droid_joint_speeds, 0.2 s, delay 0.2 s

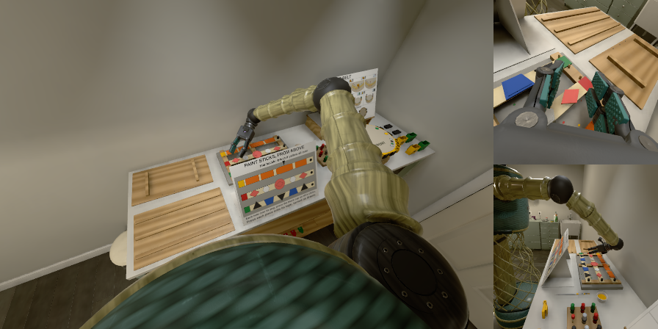R joints 93 40 44 65 -10 -83 50, 761 -299 105, -46 72 -52, 85 53 -1, 48. Torso joints 823. Base. Head -27 50. Camera 120 -36 817, 58 -29 -76, -45 -89 0

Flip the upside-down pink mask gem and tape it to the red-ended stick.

[0.00, 0.00, 0.00, 0.00, 0.00, 0.00, 0.00, 0.57, 0.000, 0.000, 0.000, 0.00, 0.00, 0.00]
